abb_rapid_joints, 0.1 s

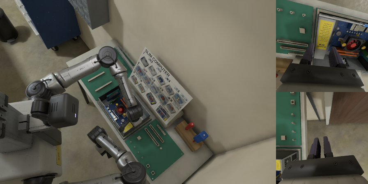R joints 94 4 -121 127 76 -98 3, 323 -67 99, 31 -48 -82, -84 -54 0, 13. L joints 98 26 -115 105 92 -68 102, 485 86 124, -1 0 -100, -43 90 1, 46. Torso joints 352. Base. Camera 359 -243 1254, 16 42 -90, 98 -20 8
T_ROB_R: MoveAbsJ [94.0,3.7,-121.0,127.3,75.6,-98.5,3.2], vmax, fine, tool0;
T_ROB_R: g_MoveTo 12.6;
T_ROB_L: MoveAbsJ [97.8,25.9,-114.5,104.8,92.0,-68.1,102.3], vmax, fine, tool0;
T_ROB_L: g_MoveTo 46.1;
Set_torso [351.9];
Set_base [0.0,0.0,0.0];

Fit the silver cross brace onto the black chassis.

T_ROB_L: MoveAbsJ [97.8,25.9,-114.5,104.9,91.9,-68.1,102.4], vmax, fine, tool0;
